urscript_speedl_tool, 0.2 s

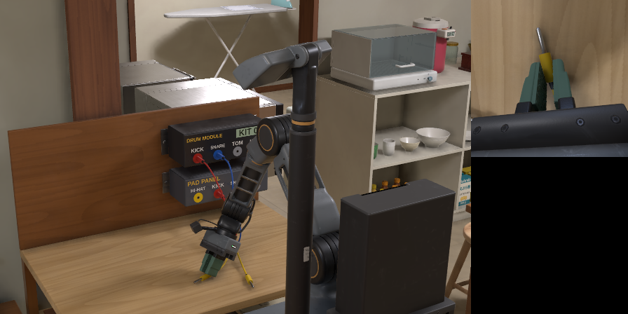R -71 965 1845, -40 83 -38, -68 1 73, 12. Base. Camera 987, 0 33 95, 100 0 0

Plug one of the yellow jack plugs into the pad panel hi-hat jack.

speedl(in_tool([0.008, 0.014, -0.027, -0.07, -0.01, 0.08]), a=5)
rq_move(251)
set_base([0.000, 0.000, 0.00])
